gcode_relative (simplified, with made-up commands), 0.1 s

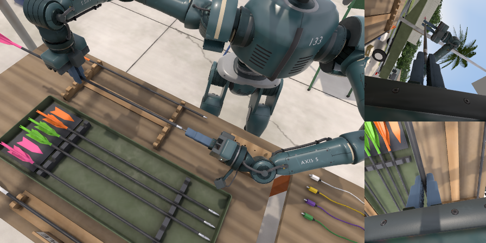R 292 -605 1018, 0 1 -100, -95 30 0, 7. L 409 -237 1021, -30 -95 0, 30 -9 95, 7. Base. Camera 664 -260 1517, -50 -1 -87, -17 98 9

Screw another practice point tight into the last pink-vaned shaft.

T1 G91 G1 X0.0 Y0.0 Z0.0 A0.0 B0.0 C0.0 S0.0
T2 G91 G1 X-0.4 Y-1.7 Z0.0 A0.0 B0.0 C0.0 S0.1
